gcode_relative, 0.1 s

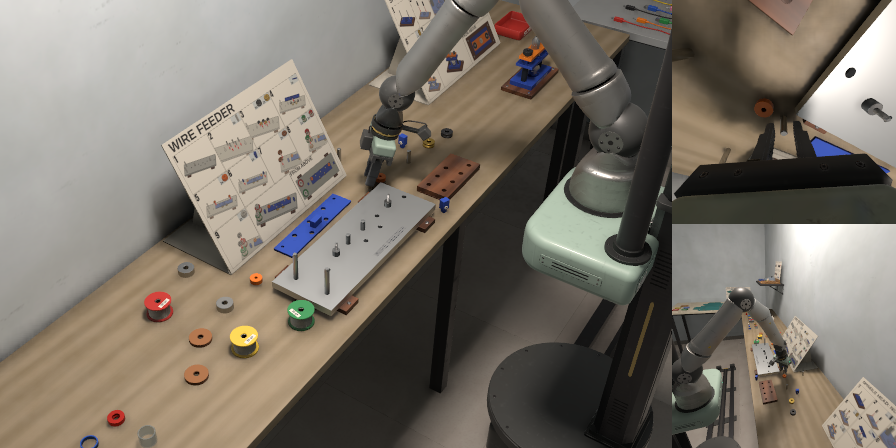R 526 160 34, 19 14 -97, -61 79 0, 26. Base. Camera -333 1532 1201, 44 -64 -63, -82 -57 0

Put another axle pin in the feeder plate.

G91 G1 X0.2 Y-0.1 Z-0.4 A0.0 B0.0 C0.0 S0.0
